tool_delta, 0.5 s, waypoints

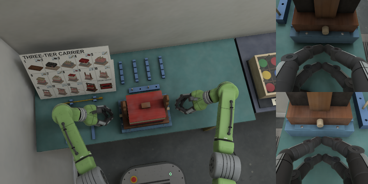R 196 1180 252, -68 73 -8, -16 -4 99, 0, tips 18 -8 146, 18 6 145, -18 7 146, -18 -7 146. L -152 1179 203, 65 75 9, 13 0 -99, 0, tips 18 10 147, 18 -4 145, -18 -7 146, -18 7 145. Base. Camera 1235, -1 96 26, 100 1 0

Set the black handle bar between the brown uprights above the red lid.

R510528472499503414521t500489500i500512501m500513500r500487500 L464473440495450514552t500524500i500470502m500472501r500528501 B500500500
